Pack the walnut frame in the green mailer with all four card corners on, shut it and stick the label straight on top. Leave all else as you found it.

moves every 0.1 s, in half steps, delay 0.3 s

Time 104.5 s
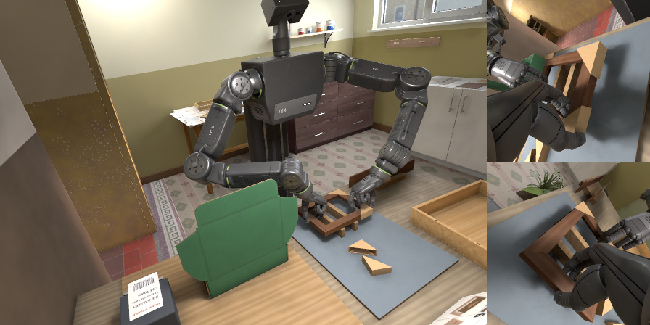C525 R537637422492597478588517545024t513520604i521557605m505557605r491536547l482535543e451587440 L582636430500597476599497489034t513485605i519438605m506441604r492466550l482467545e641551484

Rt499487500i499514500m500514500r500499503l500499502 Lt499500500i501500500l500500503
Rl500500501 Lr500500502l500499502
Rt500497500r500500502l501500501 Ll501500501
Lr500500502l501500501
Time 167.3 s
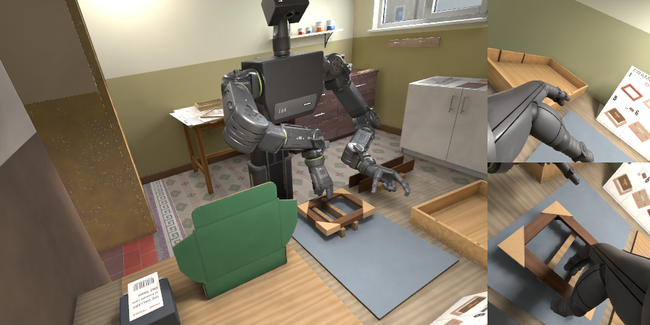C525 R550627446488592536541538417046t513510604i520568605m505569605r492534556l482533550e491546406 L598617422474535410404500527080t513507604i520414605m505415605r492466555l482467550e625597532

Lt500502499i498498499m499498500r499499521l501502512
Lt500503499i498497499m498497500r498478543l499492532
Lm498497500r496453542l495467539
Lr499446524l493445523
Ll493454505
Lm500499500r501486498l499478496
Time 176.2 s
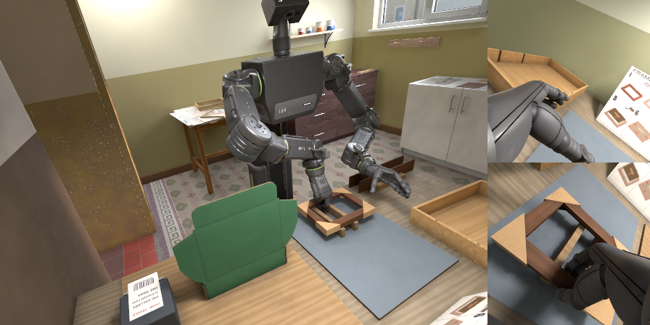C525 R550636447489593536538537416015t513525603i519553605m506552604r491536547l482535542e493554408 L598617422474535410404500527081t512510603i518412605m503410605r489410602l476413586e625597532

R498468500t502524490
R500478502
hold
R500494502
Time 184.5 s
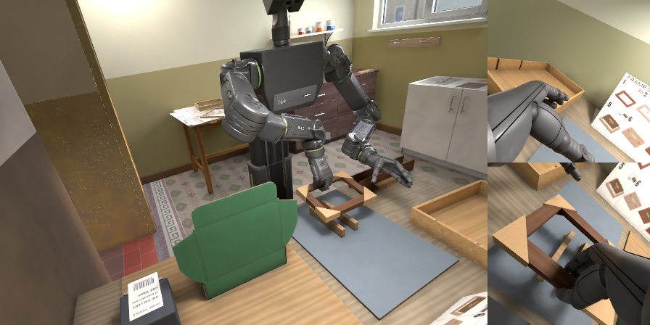C525 R550618447489593536539538416015t512526604i519554605m504552605r491536547l482535542e492538406 L598606422474535410404500527081t512510603i518412605m503410605r489410602l476413586e625587532

R498470502e500464502 L498470502e496460499
Rt502521492
hold
hold
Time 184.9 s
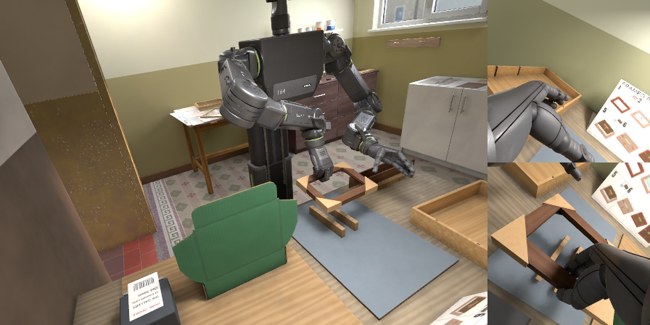C525 R550609447489593536538538416015t512525604i520553605m505552605r491536547l482535542e492529406 L598598422474535410404500527081t512510603i518412605m503410605r489410602l476413586e625578532

hold
hold
Rt503522492m500490496
B497500500
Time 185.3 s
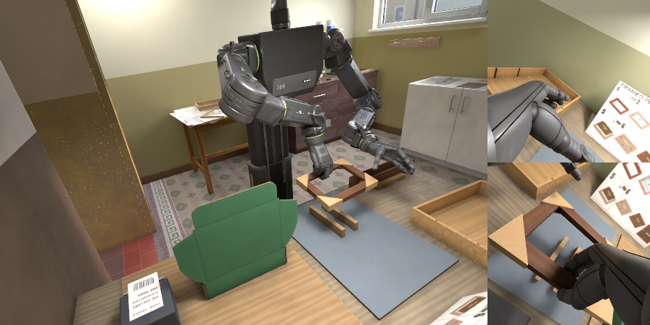C525 R550608447489592536538538416015t511525604i520553605m505552605r491536547l482535542e493527407 L598596422474535410404500527081t512510603i518412605m503410605r489410602l476413586e624575532

B487500500
B477500500
Rt504520493 B475500501
B484500501
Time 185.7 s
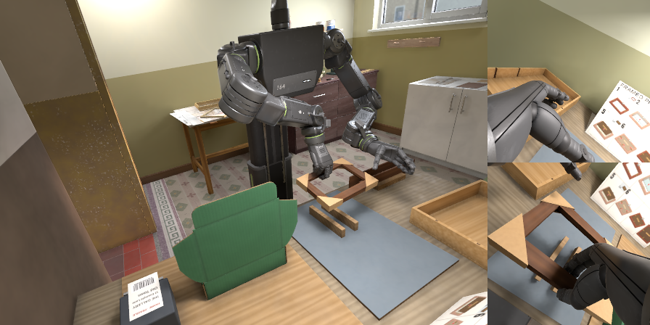C525 R550608447489592536538538416015t512525604i520553605m505552605r491536547l482535542e492527407 L598596422474535410404500527081t512510603i518412605m503410605r489410602l476413586e624575532

hold
hold
Rm499492497
hold
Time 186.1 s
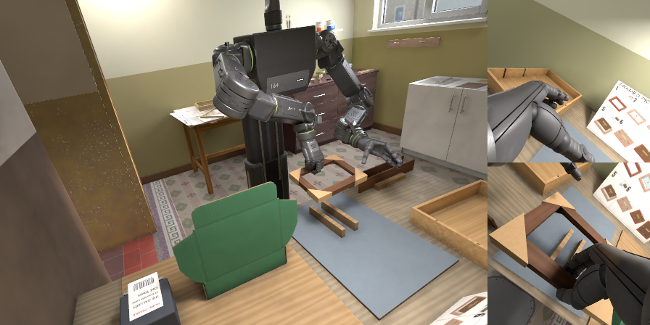C525 R545607457489593536539537416015t513525604i520553605m505552605r491536547l482535542e489527414 L593595432475534409404500527081t512510603i518412605m503410605r489410602l476413586e621575540

hold
hold
hold
R500498500
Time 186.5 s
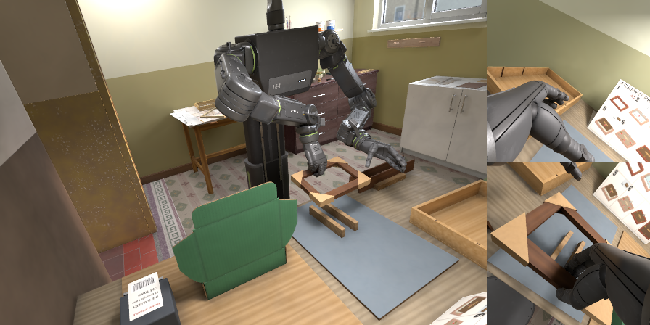C525 R547608453489592537538538416015t513525604i520553605m505552605r491536547l482535542e489527414 L595597429474535410404500527081t512510603i518412605m503410605r489410602l476413586e621575539

hold
hold
hold
hold
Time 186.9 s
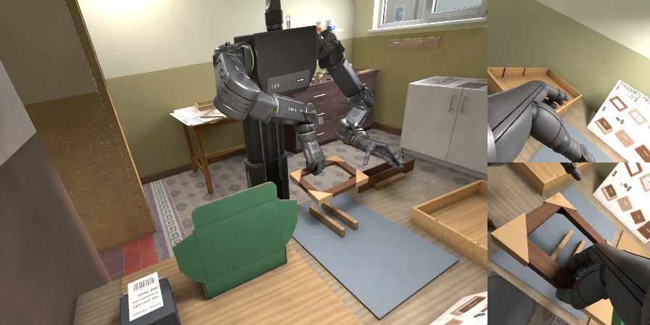C525 R546608455489593536539538416015t513525604i520553605m505552605r491536547l482535542e489527414 L594596430475535410404500527081t512510603i518412605m503410605r489410602l476413586e621575540

hold
hold
hold
hold
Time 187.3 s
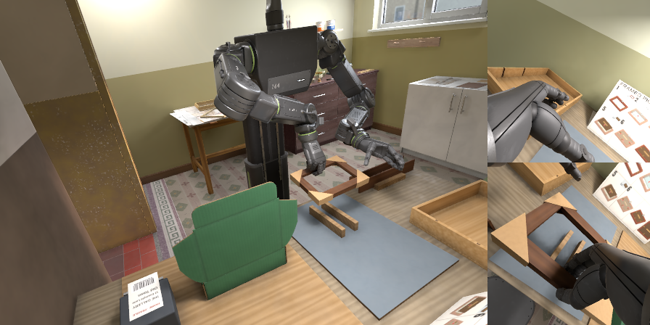C525 R546608454489593536539538416015t513525604i520553605m505552605r491536547l482535542e489527414 L595596430475535410404500527081t512510603i518412605m503410605r489410602l476413586e621575540

B500499500
B499496499
B499494499
B498492498
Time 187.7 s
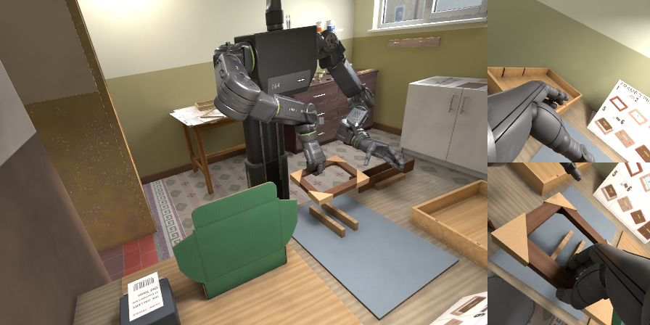C525 R547608454489592536539538416015t513525604i520553605m505552605r491536547l482535542e489527414 L595596430475535410404500527081t512510603i518412605m503410605r489410602l476413586e621575539

B498491498
B498491498
B499494499
hold
